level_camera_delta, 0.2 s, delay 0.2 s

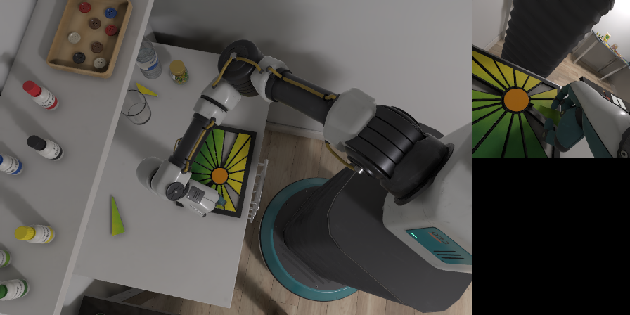R -82 1008 139, 5 100 2, 90 -3 -43, 10, tips 17 29 107, 18 63 108, 6 45 63, -10 43 56, -22 42 51. Base. Camera 1038, -1 97 25, 100 1 0

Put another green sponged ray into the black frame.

R500504501500499500490t500506497i501493497m500500501r500500500l501500500 B500500500
